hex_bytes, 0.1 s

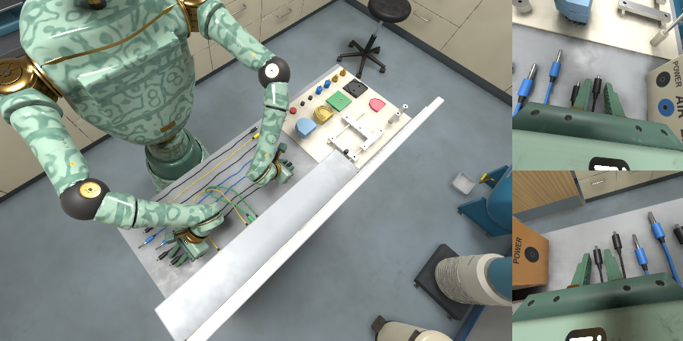R -220 838 72, -53 69 -49, -67 1 74, 25. L 154 838 410, 55 70 46, 65 0 -76, 25. Base. Camera 855, 4 91 42, 100 -4 0

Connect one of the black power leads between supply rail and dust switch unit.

7FD7F97FF800800800FFF7FE7FE7FB800800800FFF800800800
